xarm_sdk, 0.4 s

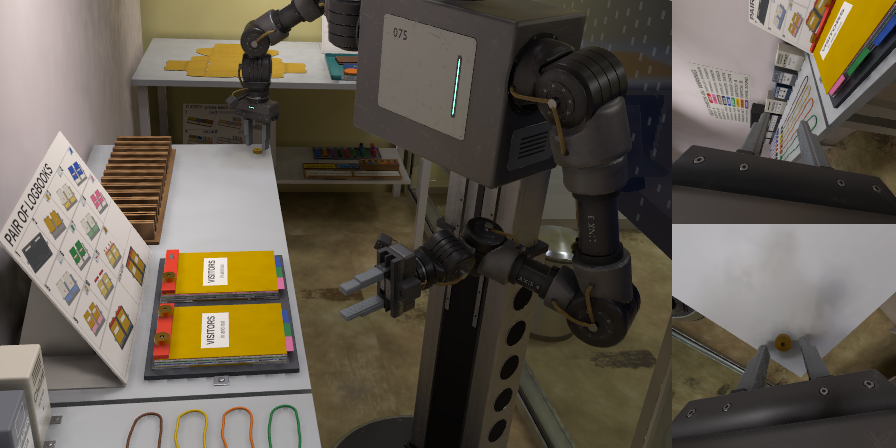R -14 -740 880, 0 0 -100, 36 -93 0, 43. L 366 112 969, 99 -6 -10, -10 1 -100, 40. Base. Camera 1024 861 1616, -57 -68 -46, -78 62 5
right.set_servo_cartesian([-13.8, -739.7, 880.1, -179.8, 0.1, 21.1])
right.set_gripper_position(331)
left.set_servo_cartesian([365.7, 111.8, 968.8, -95.7, 0.2, -93.6])
left.set_gripper_position(308)
base.move(0.0, 0.0, 0.0)

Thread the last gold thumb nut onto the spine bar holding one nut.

right.set_servo_cartesian([-13.3, -738.7, 865.3, -179.8, 0.1, 21.1])
left.set_servo_cartesian([365.7, 112.7, 968.7, -95.5, 0.2, -93.5])
base.move(0.1, -0.1, 0.0)
